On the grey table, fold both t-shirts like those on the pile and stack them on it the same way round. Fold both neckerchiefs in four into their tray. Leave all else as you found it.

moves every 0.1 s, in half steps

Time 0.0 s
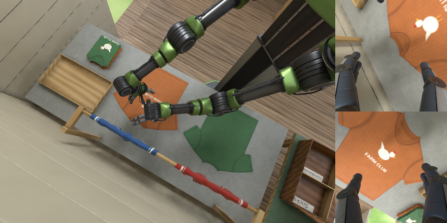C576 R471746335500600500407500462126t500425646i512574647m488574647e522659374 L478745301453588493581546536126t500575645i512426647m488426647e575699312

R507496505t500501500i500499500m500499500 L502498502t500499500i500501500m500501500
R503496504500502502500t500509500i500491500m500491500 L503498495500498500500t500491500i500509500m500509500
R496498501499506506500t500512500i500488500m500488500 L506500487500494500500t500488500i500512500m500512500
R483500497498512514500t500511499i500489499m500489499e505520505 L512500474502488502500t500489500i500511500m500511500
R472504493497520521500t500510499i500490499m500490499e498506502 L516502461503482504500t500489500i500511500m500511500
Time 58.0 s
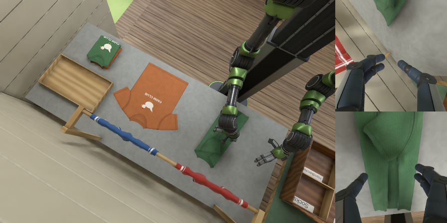C576 R601768281501600500418501558104t500439646i512560647m488559647e608698374 L639741239436562455573567488028t500523645i512478646m488478646e711699338

R501512504 L519518503492540467500
R501512504 L521518503492540467500
R501512504 L523518502492540467500
R501514504 L525518502494540466500
R500512502 L527518502496540466500
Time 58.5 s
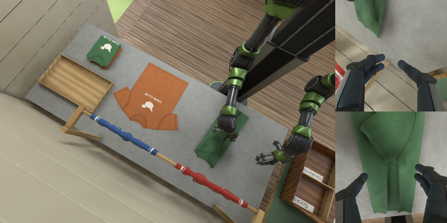C576 R601771281501600500419501558104t500439646i512560647m488559647e608698374 L643745240441574469580549465028t500523645i512478646m488478646e709699336

R500512502 L531518501496540464500
R500512500 L533518501498540464500
R500514502500502500500 L535516502498540464500
R500514502 L539516501498540464500
R500514502 L541514501500538464500
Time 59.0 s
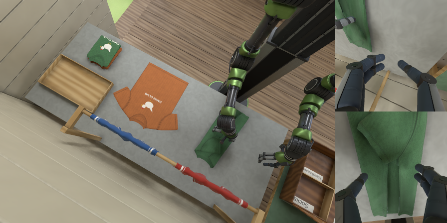C576 R601773281501600500419501559104t500439646i512560647m488559647e608698373 L650749240453586482577530443028t500523645i512478646m488478646e708699334

R500512502 L543512501500538464500
R500510502 L544508499502538463500
R500510502 L546506496502538463500
R500508502 L546504496504538463500
R500508502 L548504496504536463500
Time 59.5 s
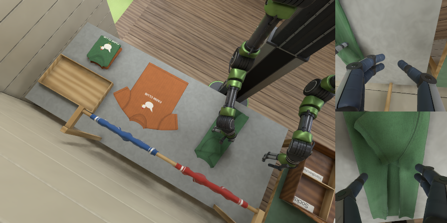C576 R601776281501600500419501559104t500439646i512560647m488559647e608698372 L658751239472596493565513425028t500523645i512478646m488478646e706699331

R500506502 L550504496504536463500
R500506502 L550502496504534463500
R502506502 L548500496504532467500
L540500495503526471500
L532500497503520479500
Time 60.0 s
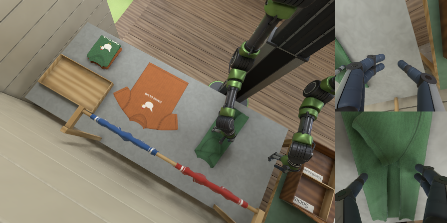C576 R601777281501600500419501559104t500439646i512560647m488559647e608698372 L668752239494600500548503413028t500523645i512478646m488478646e706699330

L520498499500512486500
L510498500
hold
hold
hold
R500504502500500502500
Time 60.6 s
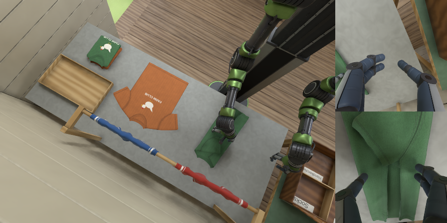C576 R601777281501600500419501559104t500439646i512560647m488559647e608698372 L671752238500600500544500410028t500523645i512478646m488478646e705699329

R500514502
R500522502501498504500
R500528502
R500526502
R500518502500500502500
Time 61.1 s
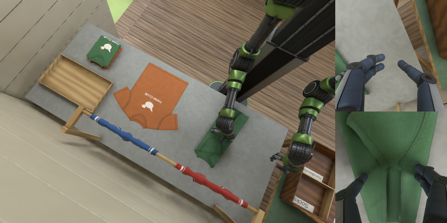C576 R601781281499600500419499558104t500439646i512560647m488559647e607697371 L671752238500600500544500410028t500523645i512478646m488478646e705699329

R500512502
R500508502
hold
R500506502
R500504502
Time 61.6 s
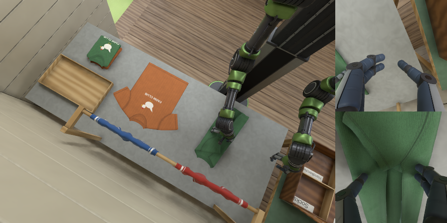C576 R601783281499600500419499558104t500439646i512560646m488560647e607697370 L671752238500600500544500410028t500523645i512478646m488478646e705699329

hold
hold
R500502502
Rt500501500
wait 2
R501502504500498500500m500500499
R501502506500494500500
R501502508500488500500
R504502510500480502500i500500501
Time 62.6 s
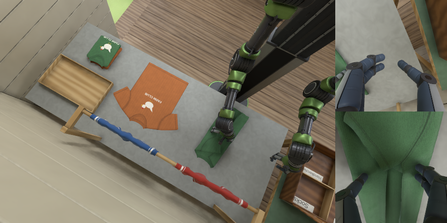C576 R601783281499600500417499555104t500439645i512560646m488560646e607697370 L671752238500600500544500410028t500523645i512478646m488478646e705699329

R506502509502474502500
R506502511502468502500m500500501
R508502511502464500500
R508504511502464500500
R508504511500462500500i500499500
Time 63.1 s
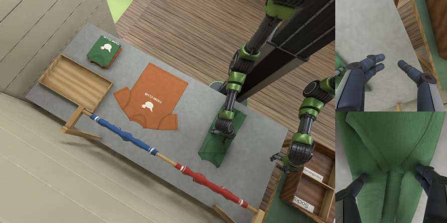C576 R603783283498600500407498537105t500439645i512561647m488560647e607697368 L671752238500600500544500410028t500523645i512478646m488478646e705699329

R508502511500462500500
R508502513500462500500
R508504513502462500500t500499500m500499500
R510504510502462500500
R510502510502462500500i500498499
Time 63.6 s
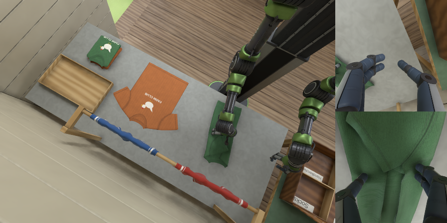C576 R604783284499600500401499514105t500438645i512561647m488560647e606696365 L671752238500600500544500410028t500523645i512478646m488478646e705699329

R510502509500462500500
R510502509500462502500t500501500
R510504509500462502500i500499500
R510504509500466502500
R508502509502470500500
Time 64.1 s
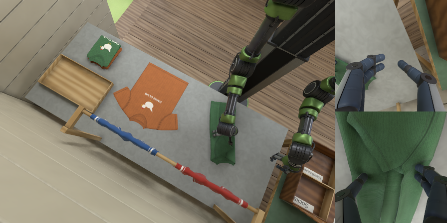C576 R606783285498600500400498491104t500439645i512559646m488560647e606695363 L671752238500600500544500410028t500523645i512478646m488478646e705699329

R505502507502476500500t500501501i500500501
R503502508500482500500
R503504506500488500500
hold
hold
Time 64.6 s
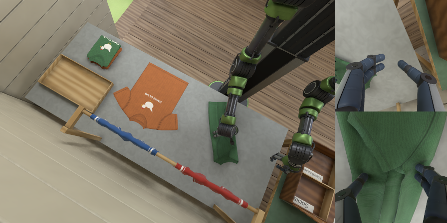C576 R606783285499600500402499482104t500439646i512560647m488560647e606695361 L671752238500600500544500410028t500523645i512478646m488478646e705699329

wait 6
Ri500498500
hold
Rt500500499
hold
hold
R501502504
Rt500500501
hold
hold
Ri500499501
hold
hold
hold
hold
Ri500499500
R501504504500498502500
R503504506500492502500
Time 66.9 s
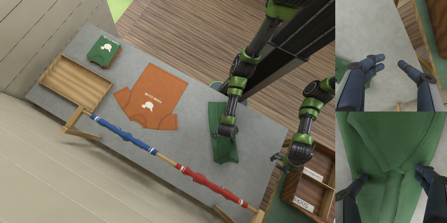C576 R606783285498600500402498481104t500439646i512560647m488560647e606695361 L671752238500600500544500410028t500523645i512478646m488478646e705699329

R503504506500486502500
R505504507500480500500
R505502507500474500500m500500501
R508502509500468500500
R510504509500464502500i500499500
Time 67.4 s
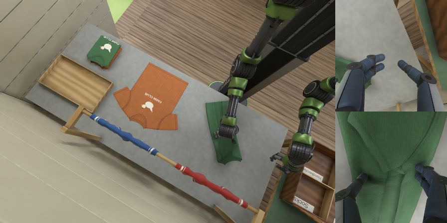C576 R607783286499600500405499467104t500439646i512560647m488560647e606694360 L671752238500600500544500410028t500523645i512478646m488478646e705699329

R510504509500462502500
R509502507500462502500
R508502509500462500500
R507502507500462500500m500500499
R507504507500460500500
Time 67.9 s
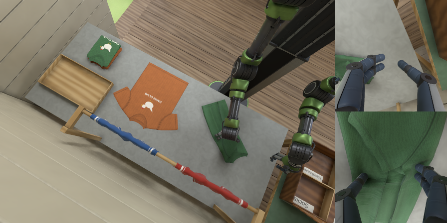C576 R609783287499600499416498446104t500439646i512560647m488560647e607694357 L671752238500600500544500410028t500523645i512478646m488478646e705699329

R507504507500460500500m500500499
R507502507500462502500
R507502507500462502500
R507504507500462502500
R505504505500462500500t500501500i500500499
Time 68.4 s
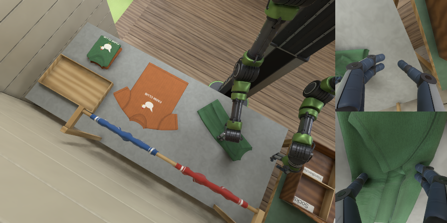C576 R610783287499600499432498427104t500439646i512560647m488560646e608693354 L671752238500600500544500410028t500523645i512478646m488478646e705699329

R505502505500464500500
R503502504500470500500
R503502504500474502500
R503502504500482502500
Ri500500501m500500501
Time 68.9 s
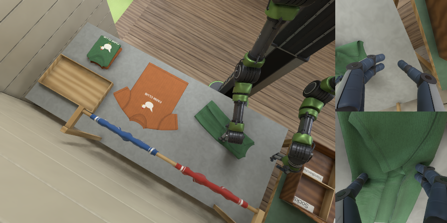C576 R610783288499600499445499416104t500439645i512560646m488560646e608692352 L671752238500600500544500410028t500523645i512478646m488478646e705699329

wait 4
Ri500499501
hold
hold
Rt500499500i500499500m500500499
R501504504500498500500
R501504504500494500500
R501502504500488500500i500499500
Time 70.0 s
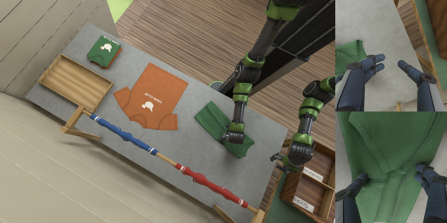C576 R611783288498600499447499415104t500439645i512560647m488560646e609692352 L671752238500600500544500410028t500523645i512478646m488478646e705699329

R503502504500480500500
R503502504498474498500
R505502503498468498500
R504502501498464500500i500499500m500500501
R504502501500462500500t500501501
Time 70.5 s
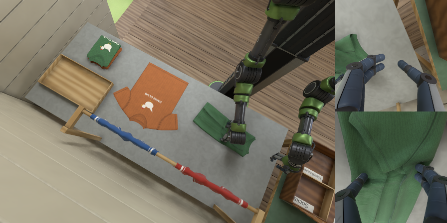C576 R611783288499600498461498408105t500438645i512560647m488560646e609691351 L671752238500600500544500410028t500523645i512478646m488478646e705699329

R504504501500460500500
R504502501500460500500
R504502501498460500500t500501500
R504504501498460500500
R504504501498460500500t500503500i500497500m500498500
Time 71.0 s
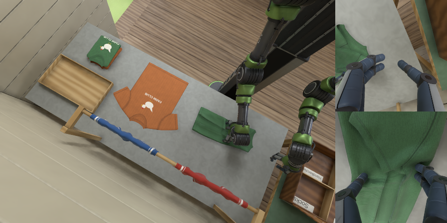C576 R612783287500600498485498401104t500438646i512560647m488560647e611691349 L671752238500600500544500410028t500523645i512478646m488478646e705699329

R502502502500460500500t500506501i500495501m500496501
R502502500500460500500t500505501m500497500
R502502500500460500500t500503501i500497500
R504504499498460500500i500499500
R504502499498460500500t500501500
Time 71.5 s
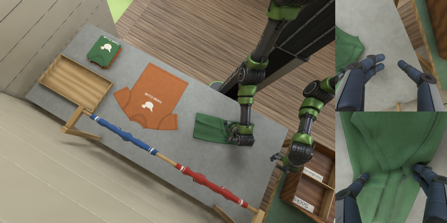C576 R613783287501600499510499401098t500441646i512556647m488556647e612690348 L671752238500600500544500410028t500523645i512478646m488478646e705699329

R504502497498460500500
R502502498498460500500m500501500
R502502498498462500500
R502502498500462500500t500501500
R502502498500460500500
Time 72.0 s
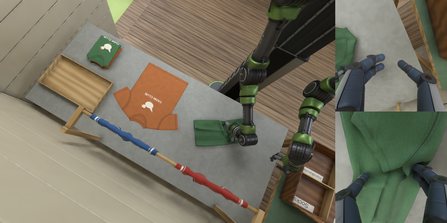C576 R613783286501600498534498406098t500441646i512556647m488556647e614690349 L671752238500600500544500410028t500523645i512478646m488478646e705699329

R502502498500460500500t500501500
R501502496498460500500
R501502496498460500500
R501502496498460500500
R503502495500460500500
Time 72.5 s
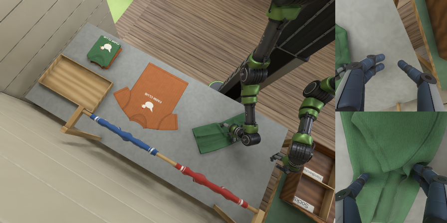C576 R613783285501600499557498418098t500441645i512556647m488556647e615691350 L671752238500600500544500410028t500523645i512478646m488478646e705699329

R503504495500460500500
R503502495500460500500
R501502496498460500500
R501502496498460500500
R501504496498462500500
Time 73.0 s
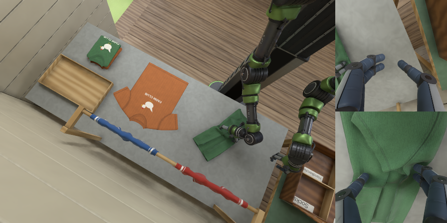C576 R614783284501600499576498435098t500441645i512556647m488556647e616691351 L671752238500600500544500410028t500523645i512478646m488478646e705699329

R502502498500462500500
R500502498500460500500
R500502500500460500500
R500502502500460500500
R501504504498464500500
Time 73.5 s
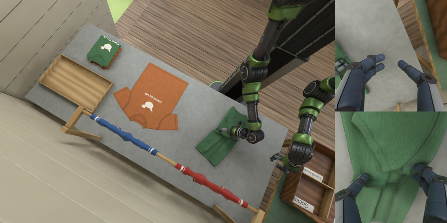C576 R614783283501600499590498455098t500441645i512556647m488556647e617692354 L671752238500600500544500410028t500523645i512478646m488478646e705699329

R501504504498466500500
R501502504498472500500
R499502504500478500500
hold
hold
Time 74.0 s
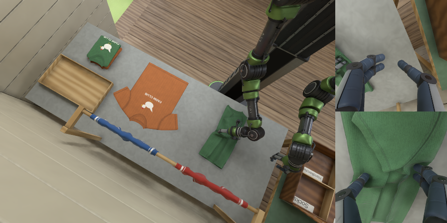C576 R614783283501600499596498471098t500441645i512556647m488557647e617694357 L671752238500600500544500410028t500523645i512478646m488478646e705699329

hold
R500502502
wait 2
R500502502500500500500
R500504502500504500500
R500504502500508500500
R500502502500516500500
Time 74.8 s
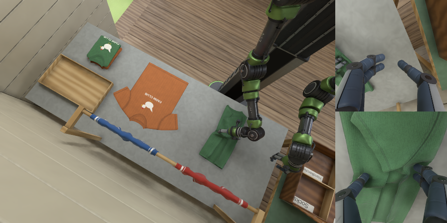C576 R614783283501600499595499470098t500441645i512556647m488557647e617693357 L671752238500600500544500410028t500523645i512478646m488478646e705699329

R498502502500520500500
R498502502500526500500
R498504502500526500500
R499504504500524500500
R501502504500518500500
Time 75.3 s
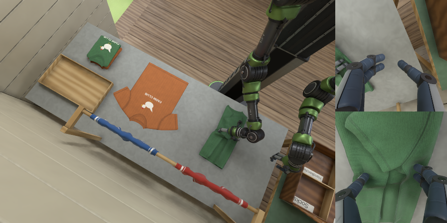C576 R614783283501600499590499456098t500441645i512556647m488557647e617693354 L671752238500600500544500410028t500523645i512478646m488478646e705699329

hold
hold
hold
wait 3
R498500502 L498498502500502500500t500501500i500499500m500499500
R498486502t500506501i500495500m500495500 L490498500500504500500
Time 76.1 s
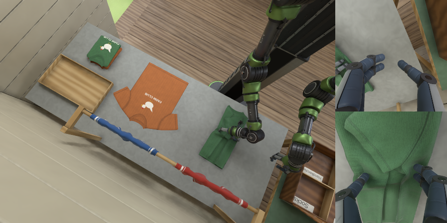C576 R614783283501600499589499454098t500441645i512556647m488557647e617692353 L671752238500600500544500410028t500523645i512478646m488478646e705699329

R498468502502500500500t500516501i500487501m500487501 L479496495500508500500
R496444501502496500500t500527499i500479500m500479500 L462494492500514500500
R494426499502492502500t500528497i500478499m500478499 L450490490500520500500
R485420496502478502500t500526494i500477496m500477496 L437490490500524500500
R477424494500464502500t500525492i500475494m500475494 L432488491500528500500
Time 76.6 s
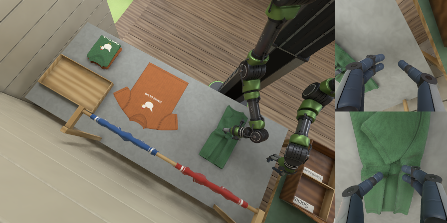C576 R613772282501600500591500459033t500478642i512527645m488528645e616694357 L663751236500600500534500406030t500524645i512477647m488477646e703698326

R472438491500462500500t500500502i500497501m500498501 L438490494500526500500
R479460494500472500500t500494505i500500503m500500503 L457494499
Rt500498503i500500502m500500502 L478496502500510500500
Rt500497502i500500501m500500501
Rm500499500
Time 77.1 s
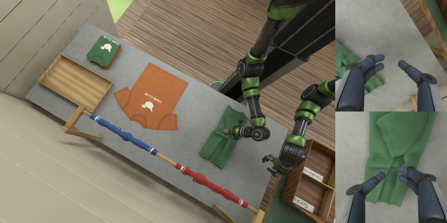C576 R610765281501600500596500473028t500478645i512522647m488523646e615695360 L656750235500600500524500403030t500524645i512477647m488477646e701698324

Rt500497501i500501500 L500498502
hold
R500504502 L500504502
R500518502e500518498 L500516502e500518498
R500536502e500536498 L500536502e500536498
R500554502e500552498 L500554502e500552498
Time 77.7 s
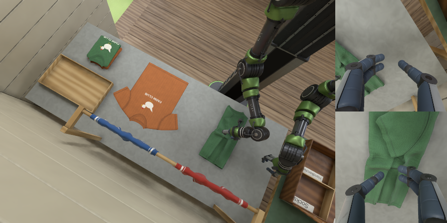C576 R610768281500600500596500473030t500476646i512523646m488523647e615697360 L656752235500600500524500403030t500524645i512477647m488477646e701700324

R500566502e499558496 L500566502e500558498
R500568502e499558496 L500568502e500560498
R500566502e499558496 L500566502e500560498
R500558502e500558498 L500558502e500560498
R500556502e500558498 L500556502e500558498
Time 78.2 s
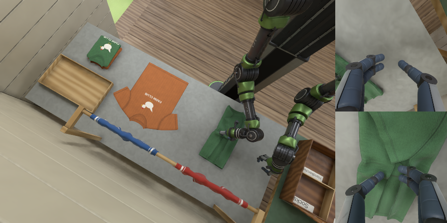C576 R610780281500600501596500473030t500476646i512523646m488523647e615708360 L656765235500600500524500403030t500524645i512477647m488477646e701711324

R500554502e500558498 L500554502e500558498
R500554502e500558498 L500552502e498558498
R501556504e498560502 L498544502e498560498
R500556502e498544502 L498530498
hold
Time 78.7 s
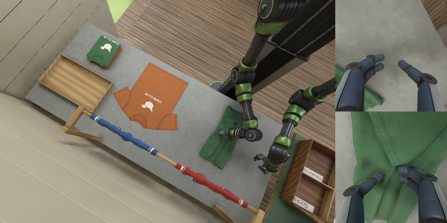C576 R610784281498600499596501473030t500475644i512522645m488523645e615718360 L656774237500600500524500403030t500524645i512477647m488477646e701722323

R497504494502500500500i500501502e500498500 L497500494e500498500
Rt500501503i500502502m500501502
hold
Ri500502502m500501502 L500498498
hold
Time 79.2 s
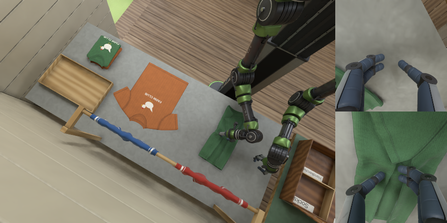C576 R609783279498600500596502473028t500477646i512523647m488523647e616718359 L656774235500600500524500403030t500524645i512477647m488477646e701722323

Rt500498502
Ri500502501
R499496504500498498500t500498501 L498496502
R499478504499496496500i500502500m500501500 L496492501500502500500
R497452505499494496500t500497500 L492484501500504500500
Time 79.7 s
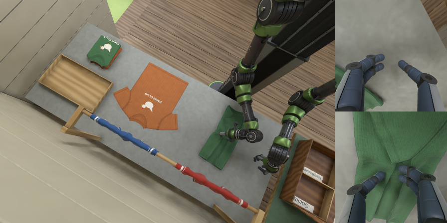C576 R609782280498600500596502473030t500477647i512524648m488523648e615718360 L656773235500600500524500403030t500524645i512477647m488477646e701722323

R496430503499492494500i500500499m500500499 L488478502500508500500
R490430502499482496500t500500499i500499499 L480476503498512500500
R484446499499470496500 L472478501498518500500
R470464493500458498500t500501499 L459482499500524500500
R459476485500450500500 L449484497500526500500
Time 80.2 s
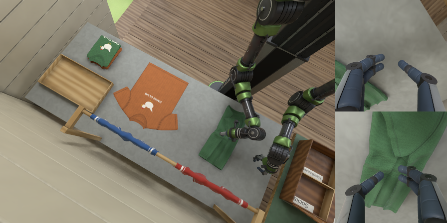C576 R607771279501600500599499486030t500476646i512523647m488523647e614719363 L652770235500600500515500401030t500524645i512477647m488477646e700721323

R445484477498446500500 L436486495500528500500
R434488473498446500500 L430488496500528500500
R428492468498446500500 L422488495500530500500
R425492464498446502500 L418490498500530502500
R426494460498446502500 L414492496500530502500
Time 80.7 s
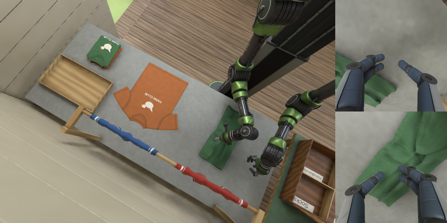C576 R595769273502600500598498522030t500476645i512523647m488523647e612719364 L639767234501600500496500400030t500524645i512477647m488477646e694720318

R432496457498446502500 L413494499500530502500
R435498452498448500500 L405498500500532500500
R438502446498448500500 L397500503500534500500
R437506440498448500500 L385506505500536500500
R436510434498446500500 L377510507498538502500
